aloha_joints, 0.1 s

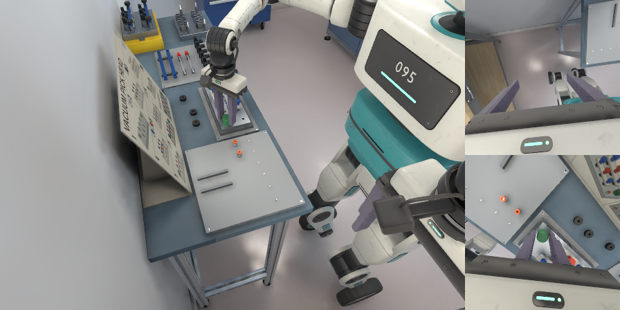R joints 89 65 -94 112 -92 86 -167, 417 -304 39, 0 0 -100, 57 -82 0, 36. L joints 144 61 -116 119 -58 98 -126, 340 275 249, 0 0 -100, 0 -100 0, 128. Torso joints 363. Base. Camera 568 323 653, -16 -60 -78, -95 30 -4
[2.519, 1.070, -2.029, 2.079, -1.010, 1.714, -2.195, 1.00, 1.548, 1.126, -1.634, 1.958, -1.610, 1.494, -2.915, 0.28, 0.363, 0.000, 0.000, 0.000]

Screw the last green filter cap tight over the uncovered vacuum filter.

[2.519, 1.070, -2.029, 2.079, -1.010, 1.714, -2.195, 1.00, 1.548, 1.126, -1.634, 1.958, -1.610, 1.494, -2.914, 0.16, 0.363, 0.000, 0.000, 0.000]
